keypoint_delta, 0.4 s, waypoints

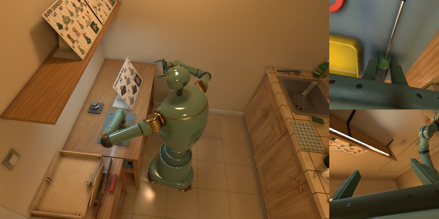R 13 1025 1268, -83 -16 -54, 18 83 -53, 110. L -250 1398 866, -2 96 -26, 100 -1 -9, 26. Camera 2195, 6 77 64, 100 -7 0

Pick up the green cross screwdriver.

R494497495505539478492474524 L494468509483499501535499494
